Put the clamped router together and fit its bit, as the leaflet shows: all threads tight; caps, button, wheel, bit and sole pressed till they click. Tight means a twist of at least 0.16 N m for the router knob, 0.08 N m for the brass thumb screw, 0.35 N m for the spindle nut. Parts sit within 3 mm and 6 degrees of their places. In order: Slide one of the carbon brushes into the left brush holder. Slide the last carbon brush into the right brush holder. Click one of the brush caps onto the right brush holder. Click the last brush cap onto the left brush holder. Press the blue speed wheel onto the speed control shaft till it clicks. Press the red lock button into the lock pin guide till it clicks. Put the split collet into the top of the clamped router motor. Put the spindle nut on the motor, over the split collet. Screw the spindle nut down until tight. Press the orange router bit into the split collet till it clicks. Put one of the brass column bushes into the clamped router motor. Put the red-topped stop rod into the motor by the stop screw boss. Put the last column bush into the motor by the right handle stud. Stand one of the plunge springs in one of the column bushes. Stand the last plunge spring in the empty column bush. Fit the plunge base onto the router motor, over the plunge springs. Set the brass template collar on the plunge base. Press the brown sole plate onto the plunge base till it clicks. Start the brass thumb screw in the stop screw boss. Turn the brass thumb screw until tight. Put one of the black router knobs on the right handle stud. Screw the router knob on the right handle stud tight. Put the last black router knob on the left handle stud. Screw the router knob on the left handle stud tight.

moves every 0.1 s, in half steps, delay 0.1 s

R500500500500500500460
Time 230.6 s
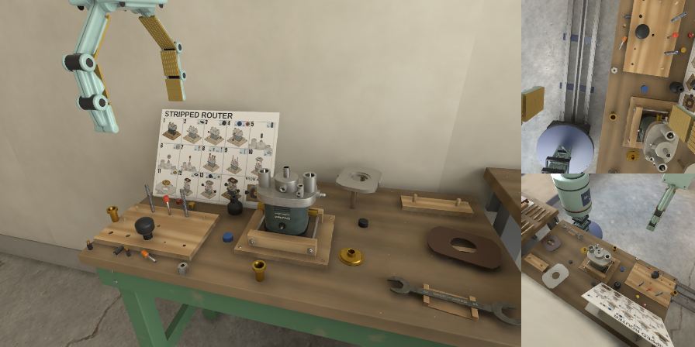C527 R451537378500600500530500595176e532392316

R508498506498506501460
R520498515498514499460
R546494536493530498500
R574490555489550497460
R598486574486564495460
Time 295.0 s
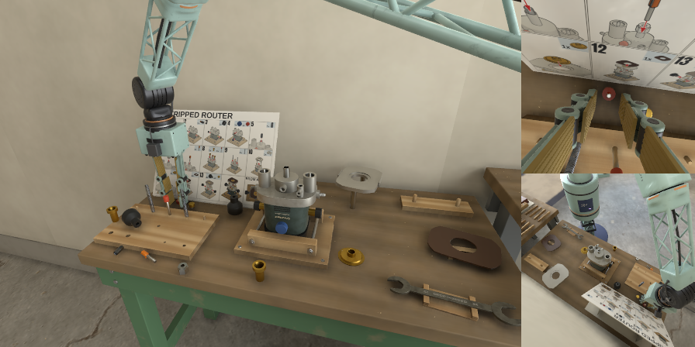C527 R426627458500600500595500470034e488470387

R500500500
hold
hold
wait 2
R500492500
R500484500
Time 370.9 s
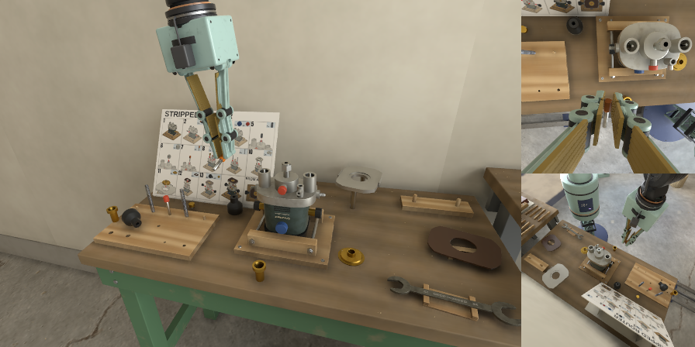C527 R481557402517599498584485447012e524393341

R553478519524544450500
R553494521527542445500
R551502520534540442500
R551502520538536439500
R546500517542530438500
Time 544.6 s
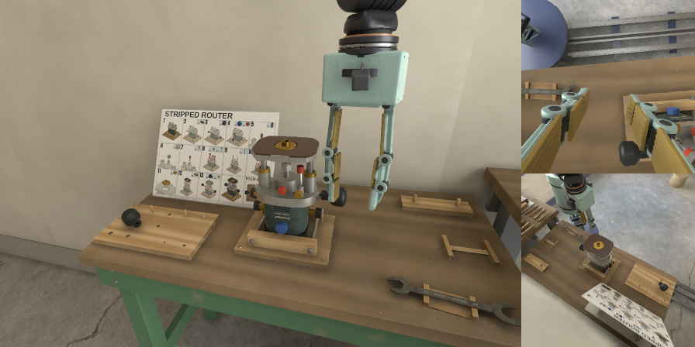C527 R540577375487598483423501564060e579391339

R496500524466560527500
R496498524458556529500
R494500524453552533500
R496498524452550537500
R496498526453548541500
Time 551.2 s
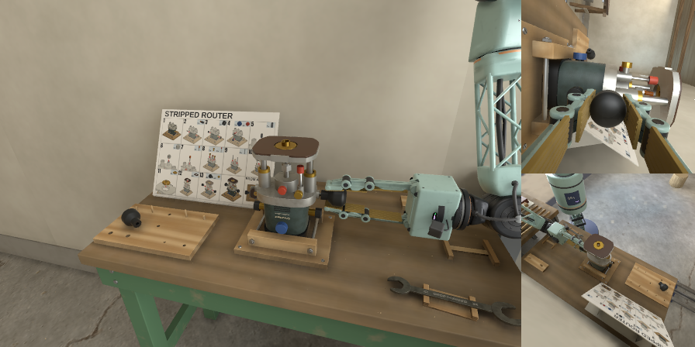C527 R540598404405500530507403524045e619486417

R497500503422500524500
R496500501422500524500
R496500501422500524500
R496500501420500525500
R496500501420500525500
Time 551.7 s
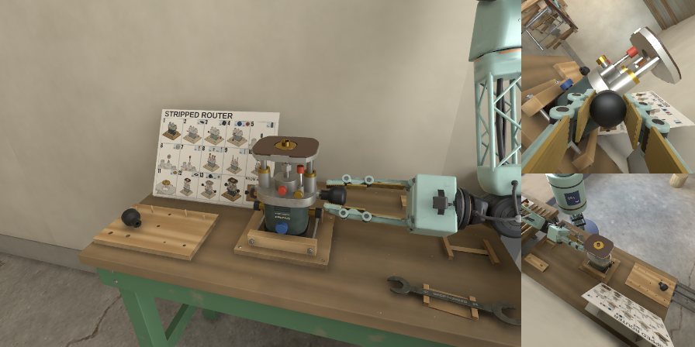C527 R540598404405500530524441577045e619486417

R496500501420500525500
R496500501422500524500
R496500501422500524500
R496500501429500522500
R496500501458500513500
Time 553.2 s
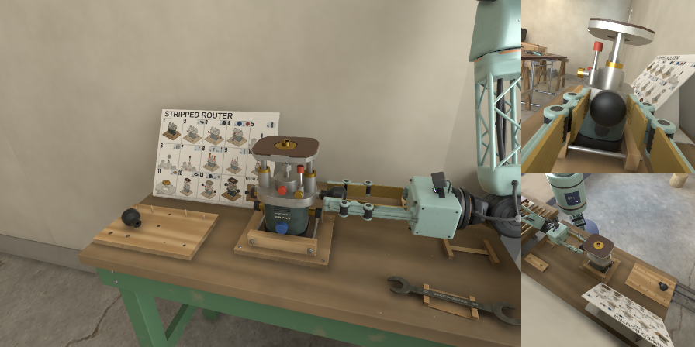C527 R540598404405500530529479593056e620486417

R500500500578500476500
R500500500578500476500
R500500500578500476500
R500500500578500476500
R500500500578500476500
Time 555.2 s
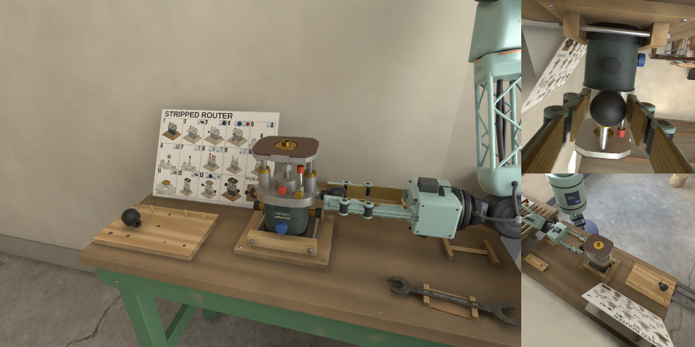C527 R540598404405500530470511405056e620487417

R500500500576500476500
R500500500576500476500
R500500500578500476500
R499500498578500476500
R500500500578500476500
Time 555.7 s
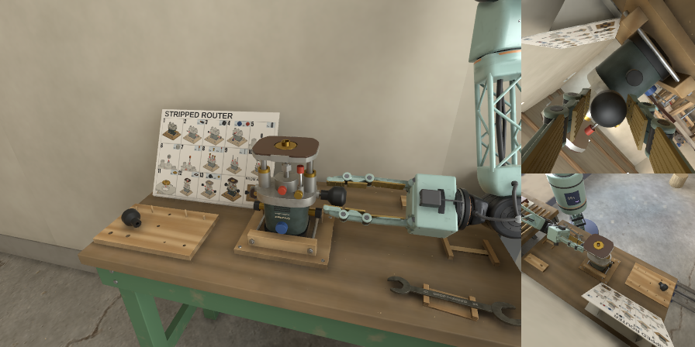C527 R540598404405500530482581444056e620487417

R500500500578500476500
R500500500578500476500
R500500500578500476500
R500500500578500476500
R500500500578500476500
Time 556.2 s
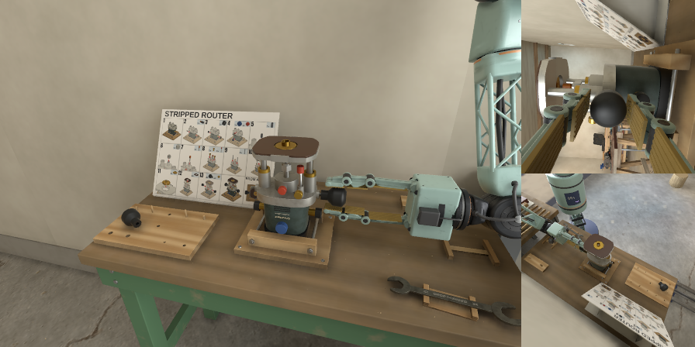C527 R540598404405500530502600506056e620487417

R500500500578500476500
R500500500576500474500
R500500500576500474500
R500500500578500476485
R500500500560500483500
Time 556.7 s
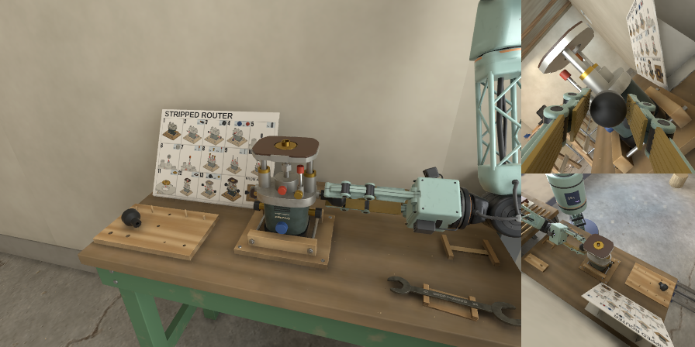C527 R540598404405500530522568570056e620486417

hold
hold
R500500500
R500500500479500506500
R500500500448500515493
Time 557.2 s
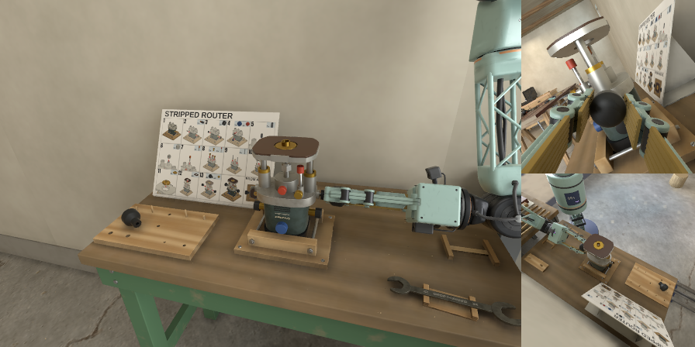C527 R540598404404500530522567571045e620486417

R500500500429500522504
R500500500424500524500
R500500500422500524500
R500500500422500524500
R500500500422500524500
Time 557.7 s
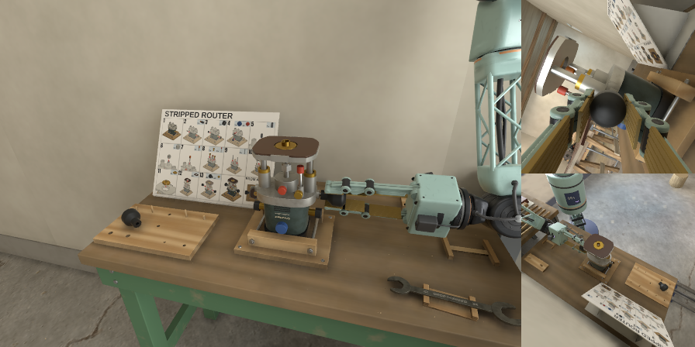C527 R540598404404500530505599515045e620486417

R500500500422500524500
R500500500422500524500
R500500500422500524500
R500500500422500524500
R500500500422500524500
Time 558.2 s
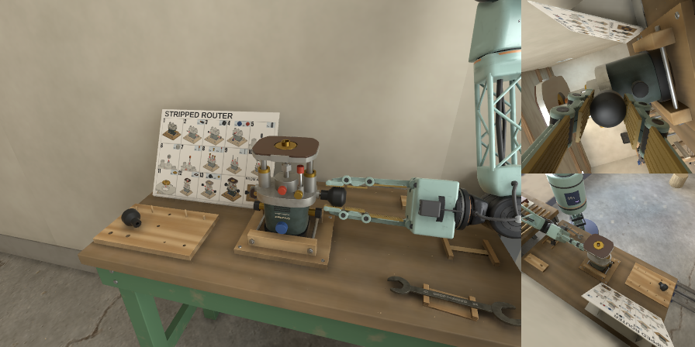C527 R540598404405500530481578440045e620487417

R500500500422500524500
R500498500422500524500
R500498500422500524500
R500498500422500524500
R500498500422500524500
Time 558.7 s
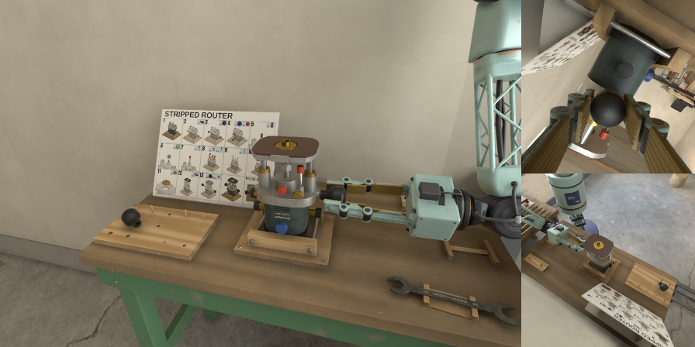C527 R540598404405500530470513405045e619487417

R500498500422500524500
R500498500422500524500
R500498500422500524500
R500498500422500524500
R500498500422500524500
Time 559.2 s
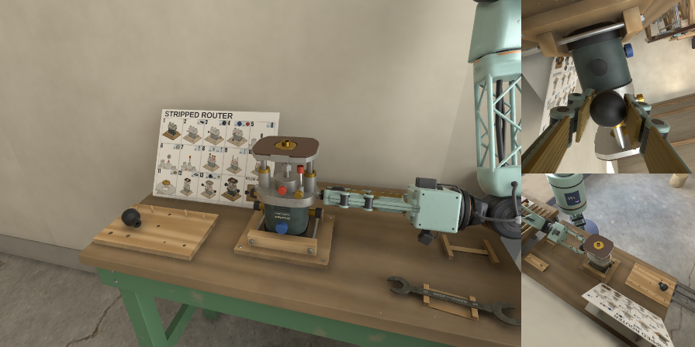C527 R540598404405500530474447419045e619487417

R500498500422500524500
R500498500422500524500
R500500500422500524500
R501500502422500524500
R501500502422500524500
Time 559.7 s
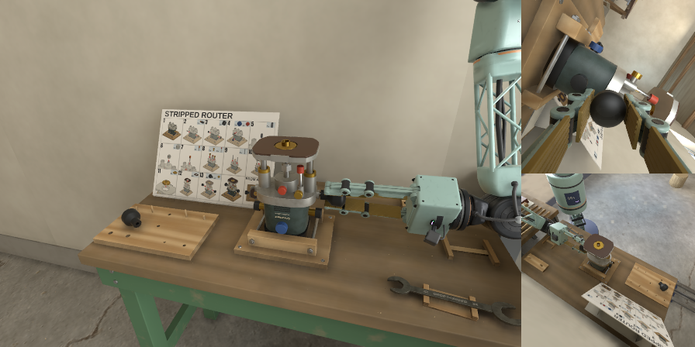C527 R540598404405500530492403476045e619487417

R501500502424500524500
R500500500422500524500
R500500500422500524500
R501500502422500524500
R501500502422500524500
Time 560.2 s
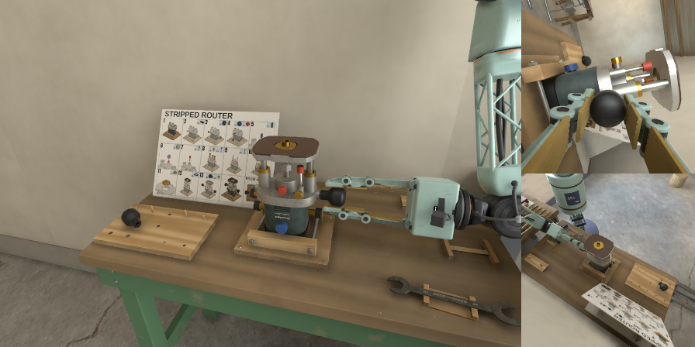C527 R540598404405500530516416552045e619486417

R501500502422500524500
R500500500422500524500
R500500500422500524500
R500500500422500524500
R500500500422500524500
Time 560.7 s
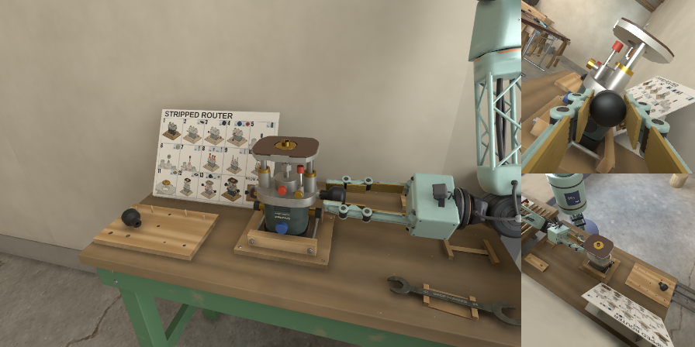C527 R540598404405500530528470591045e619486417

R500500500422500524500
R500500500431500522500
R500500500460500512500
hold
hold
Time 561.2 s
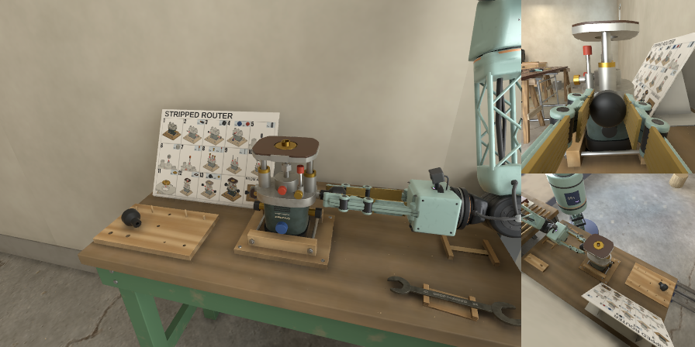C527 R540598404405500530529519594045e619486417

R500500500502500499510
hold
hold
R500500500506500498500
R500500500532500490500
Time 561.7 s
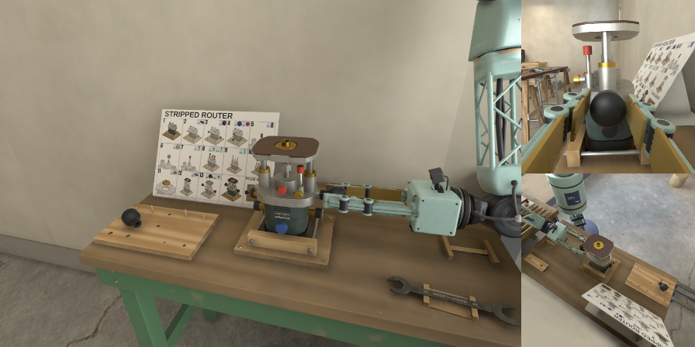C527 R540598404405500530529516594055e619486417

R500500500561500480500
R500500500575500477500
R500500500578500476500
R500500500578500476500
R500500500578500476500
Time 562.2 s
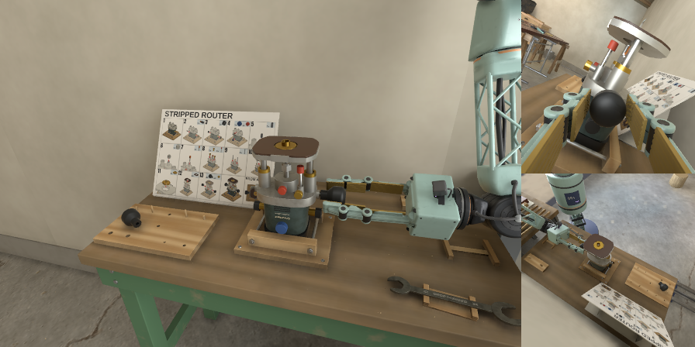C527 R540598404405500530525444579055e619486417

R500500500578500476500
R500500500578500476500
R500500500578500476500
R500500500578500476500
R500500500578500476500
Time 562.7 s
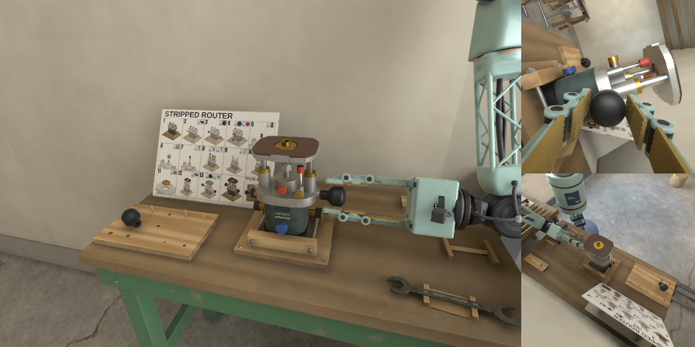C527 R540598404405500530506402521055e619486417

R500500500576500476500
R500500500576500476500
R500500500578500476500
R500500500578500476500
R500500500578500476500
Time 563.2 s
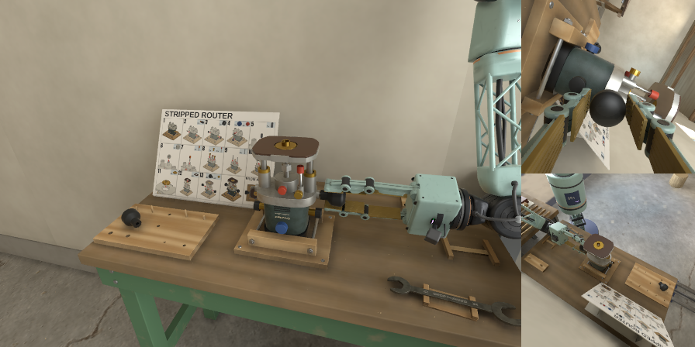C527 R540598404405500531486411457055e619487417

R500500500578500476500
R500500500578500476500
R500500500578500476500
R500500500578500476500
R500500500578500476500
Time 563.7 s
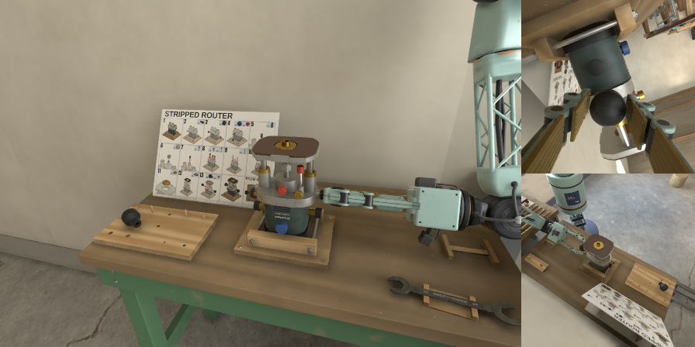C527 R540598404405500530471466410055e619487417

R500500500578500476500
R500500500578500476500
R500500500576500476500
R500500500576500474500
R500500500578500474500
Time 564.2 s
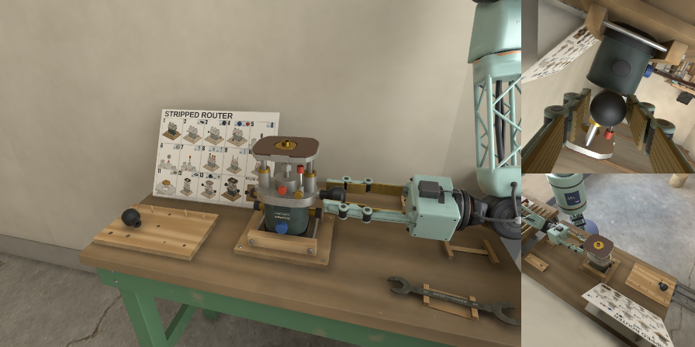C527 R540598404405500530472540413055e619487417

R500500500578498476500
R500500500578498476500
R500500500578500476500
R499500498578500476500
R500502500578500476500
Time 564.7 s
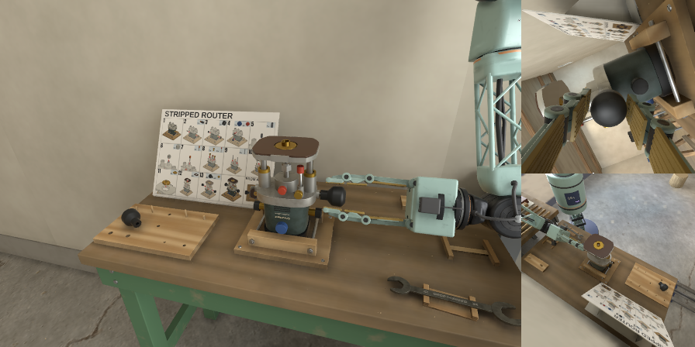C527 R540598404405500530488592463055e619487417

R500500500578500476500
R500500500578500476500
R500500500576500476500
R500500500576500476500
R500500500578500476500
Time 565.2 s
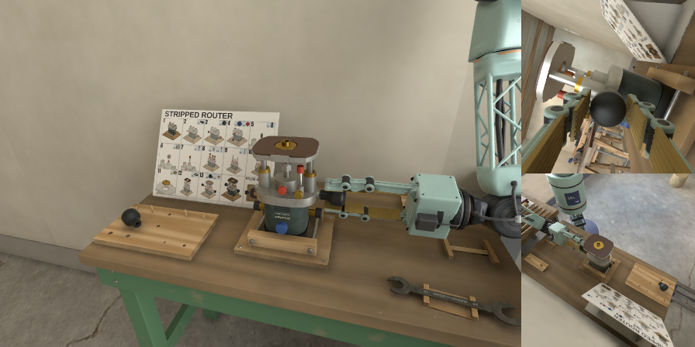C527 R540598404404500530512591540055e619487417

R500500500578500476500
R500500500578500476486
R500500500557500481500
R500500500527500491500
hold
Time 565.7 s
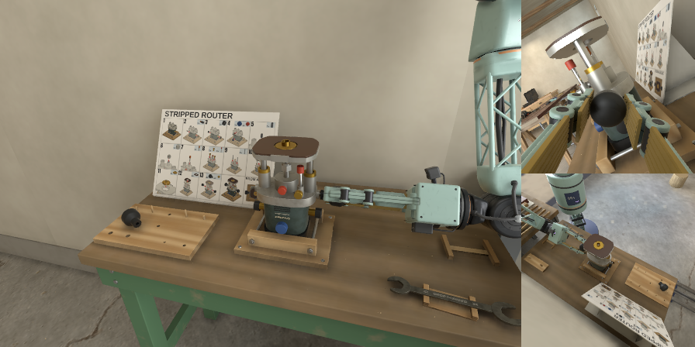C527 R540598404404500530524559577045e619486417

R500500500498500501493
R500500500479500506500
R500500500448500515500
R500500500427500523500
R500500500422500524500
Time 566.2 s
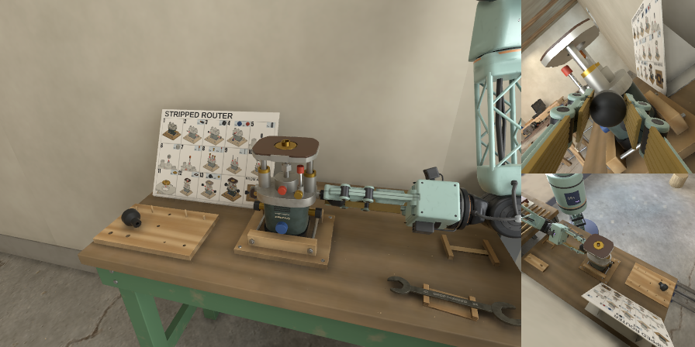C527 R540598404404500530517582555045e619486417

R500500500422500524500
R500500500422500524500
R500500500422500524500
R500500500424500524500
R500500500422500524500
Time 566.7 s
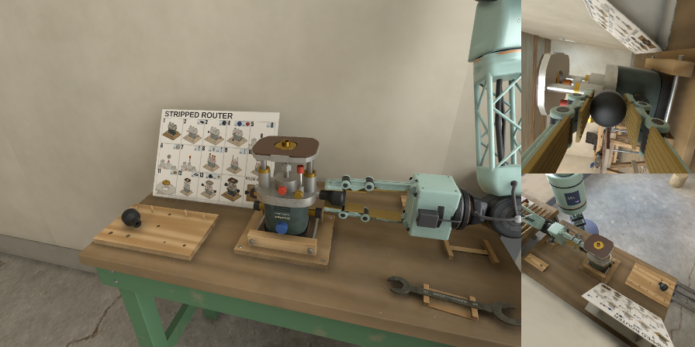C527 R540598404404500530493598479045e619487417

R500500500422500524500
R500500500422500524500
R500500500422500524500
R500500500422500524500
R500500500422500524500
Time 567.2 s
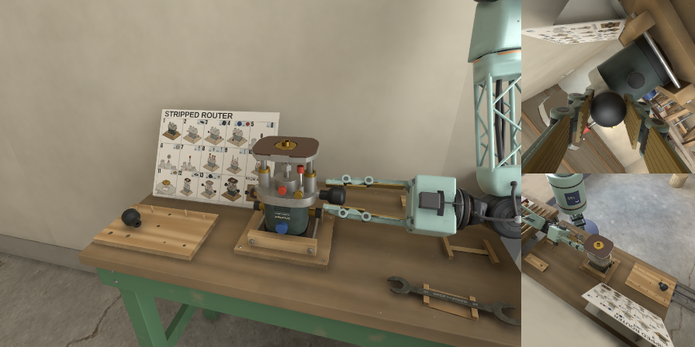C527 R540598404405500530476561425045e619487417

R500500500422500524500
R500500500422500524500
R500500500422500524500
R500500500422500524500
R500500500422500524500
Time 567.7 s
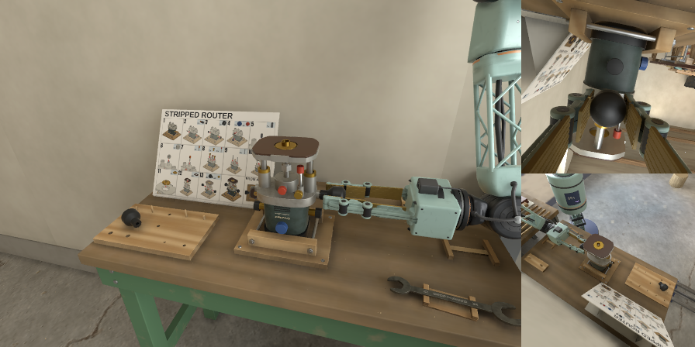C527 R540598404405500530470490405045e619487417

R500500500422500524500
R500500500422500524500
R500500500422500524500
R500500500422500524500
R500500500422500524500
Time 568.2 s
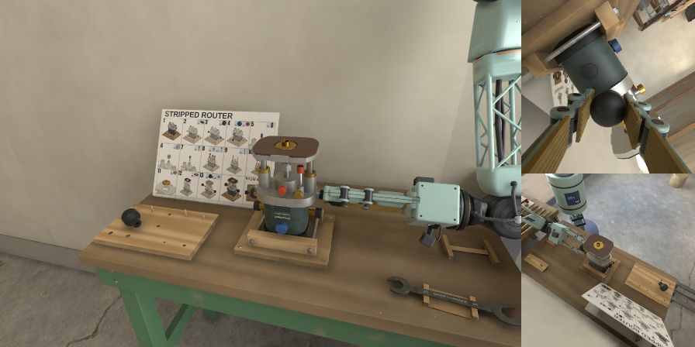C527 R540598404405500530480424438045e619487417

R500500500422500524500
R500500500422500524500
R500500500422500524500
R500500500424500524500
R500500500424500524500
